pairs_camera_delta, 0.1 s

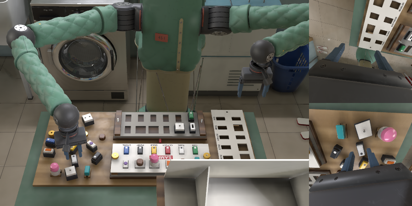R -309 197 1493, -2 74 68, -96 17 -21, 38. L 396 -38 1589, -2 73 68, -100 0 -2, 90. Base. Camera 1232, 2 -73 -68

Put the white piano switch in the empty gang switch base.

R: position x=-1 y=+16 z=+14 rotation rx=+0.0 ry=+0.0 rz=+0.1 | L: position x=+0 y=+0 z=+0 | base forward=+0 left=+0 turn_left=+0.0
